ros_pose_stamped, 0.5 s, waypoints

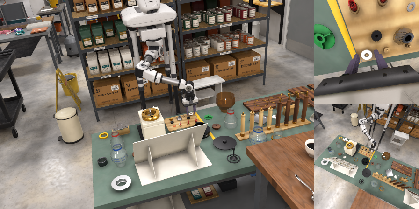R 705 142 28, -1 0 -100, 4 -100 0, 44. Base. Camera 2454 -303 1117, -87 10 -48, 18 98 -12
pose: {position: {x: 0.7052, y: 0.1418, z: 0.0277}, orientation: {x: -1.000, y: -0.022, z: 0.006, w: 0.001}}
gripper: {position: 0.0442}
base: {forward: 0.0000, left: 0.0000, turn_left: 0.000}

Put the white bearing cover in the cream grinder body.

pose: {position: {x: 0.7050, y: 0.1419, z: 0.0337}, orientation: {x: -1.000, y: -0.022, z: 0.006, w: 0.001}}
gripper: {position: 0.0000}
